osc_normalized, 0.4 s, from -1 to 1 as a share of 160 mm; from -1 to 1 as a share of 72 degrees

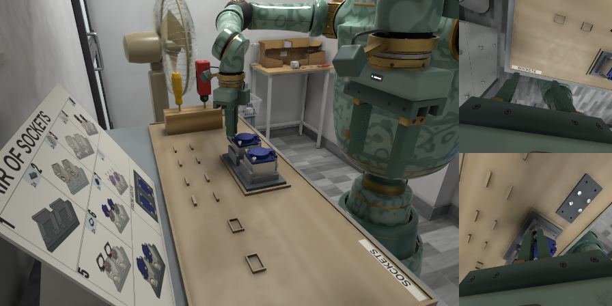R 476 -77 937, 0 0 -100, -69 -73 0, 8. L 408 340 1051, 0 -1 -100, 1 -100 1, 62. Base. Camera 699 623 1236, -26 -86 -44, -95 30 -2

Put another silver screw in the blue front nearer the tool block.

[0.002, 0.014, 0.025, 0.000, 0.000, 0.000, 1.00, 0.000, 0.000, 0.000, 0.000, 0.000, 0.000, -0.13, 0.000, 0.000, 0.000]
